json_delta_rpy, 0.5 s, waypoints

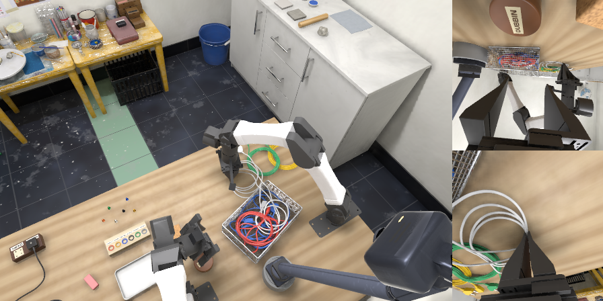R 374 -43 13, 2 -2 -100, 31 95 -1, 3. L 179 156 106, 8 -85 -52, 99 4 9, 70. Camera -99 274 1039, 48 -30 -83, -50 -87 2

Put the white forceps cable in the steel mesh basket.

{"right": {"position": {"x": -10.6, "y": -17.7, "z": 34.8}, "rotation": {"roll": -0.8, "pitch": 1.1, "yaw": -0.1}, "grip": 0.00}, "left": {"position": {"x": 0.1, "y": 0.0, "z": 0.3}, "rotation": {"roll": 0.0, "pitch": -0.1, "yaw": 0.0}}}
